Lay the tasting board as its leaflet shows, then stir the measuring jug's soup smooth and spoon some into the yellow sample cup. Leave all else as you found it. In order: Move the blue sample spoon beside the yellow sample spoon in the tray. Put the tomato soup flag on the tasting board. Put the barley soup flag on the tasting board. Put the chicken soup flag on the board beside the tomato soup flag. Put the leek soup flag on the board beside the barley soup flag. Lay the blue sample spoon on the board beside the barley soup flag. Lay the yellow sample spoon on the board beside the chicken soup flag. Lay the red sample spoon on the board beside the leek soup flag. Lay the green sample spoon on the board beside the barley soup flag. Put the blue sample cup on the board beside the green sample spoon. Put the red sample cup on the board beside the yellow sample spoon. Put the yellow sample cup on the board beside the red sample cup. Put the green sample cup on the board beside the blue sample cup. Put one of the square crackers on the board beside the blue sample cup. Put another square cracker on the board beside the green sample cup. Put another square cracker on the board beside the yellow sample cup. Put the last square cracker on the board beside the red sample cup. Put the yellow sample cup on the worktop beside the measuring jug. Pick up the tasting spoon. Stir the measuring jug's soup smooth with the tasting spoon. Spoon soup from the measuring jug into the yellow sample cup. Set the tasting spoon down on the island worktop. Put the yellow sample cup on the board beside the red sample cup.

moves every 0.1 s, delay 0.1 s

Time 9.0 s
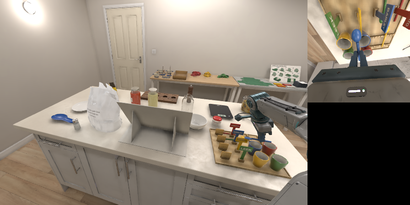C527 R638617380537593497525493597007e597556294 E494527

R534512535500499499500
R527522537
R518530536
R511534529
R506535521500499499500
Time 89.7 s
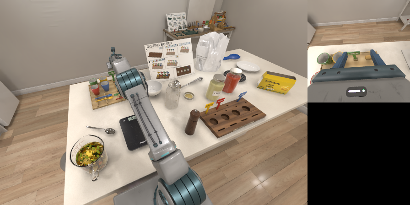C544 R420624474466561572590500543072e475579353 E476544

R487508508
hold
R500501501
R501500500
hold
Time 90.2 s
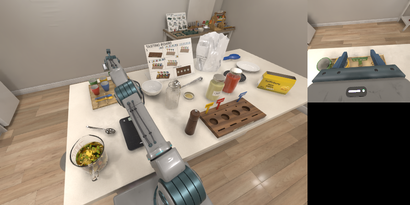C544 R415627477466560572590500543072e473587356 E476544

hold
R501505500
R501510500
R501515500
R500516500500500501500
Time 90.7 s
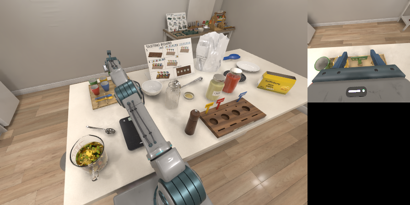C544 R416630477466560572590500543072e473587355 E476544

R500515500
R501512500
R501506499
R500502499500500500460
R500499500500500500460
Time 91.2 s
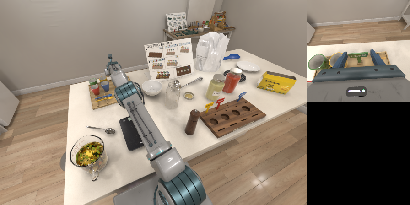C544 R416636477466560572590501543070e473588356 E476544

R500500500500500500460
R500500500500500500490
R500499500500500500490
R500495500500500500490
R501490500
R503483499
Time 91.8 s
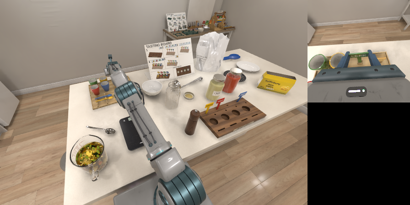C544 R416636477466560572590501543055e473588356 E476544

R506479498
R515477495
R526477492
R538478488
R546480484
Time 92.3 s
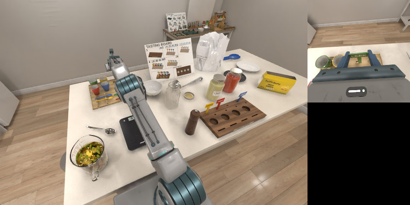C544 R422625475466560573590500543055e477576353 E476544

R552484482
R555487481
R555489481499501500500
R555490481
R556492481
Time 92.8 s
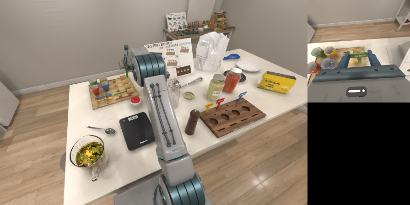C544 R450616466466559573591500542055e498551345 E476544

R557492481
R556492481
R556493481
R556495481
R557495481
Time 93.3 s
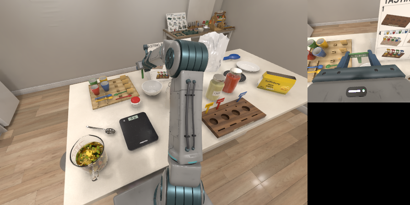C544 R483611454466560573591500542055e530539334 E476544

R556495481
R556495481
R556496481
R556496481e534498476
R556497481500501500500e531499475
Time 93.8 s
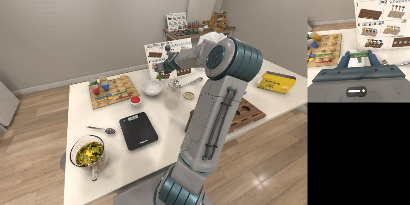C544 R510609445467560573591500542055e549537324 E476544

R556497481
R557498481
R556499480
R555500480
R556500481
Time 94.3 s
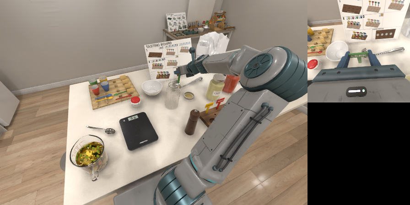C544 R541608434467560573591500541055e565538311 E476544

R557501481
R556502481
R556503480
R555504480
R555506481
